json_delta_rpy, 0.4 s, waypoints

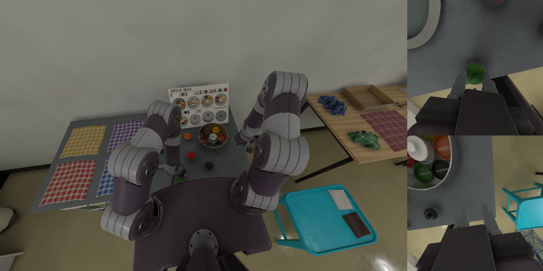R 339 -295 953, 1 0 -100, -1 -100 0, 34. L 247 89 853, -1 0 -100, -48 -88 0, 37. Base. Head -10 58. Camera 10 -13 1674, 52 -9 -85, -17 -99 0

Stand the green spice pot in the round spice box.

{"right": {"position": {"x": -0.1, "y": 0.2, "z": 0.1}, "rotation": {"roll": 0.0, "pitch": -0.4, "yaw": 0.2}}, "left": {"rotation": {"roll": 0.0, "pitch": -0.1, "yaw": 0.0}, "grip": 0.32}, "base": {"forward": 0.2, "left": -0.3, "turn_left": 0.0}}
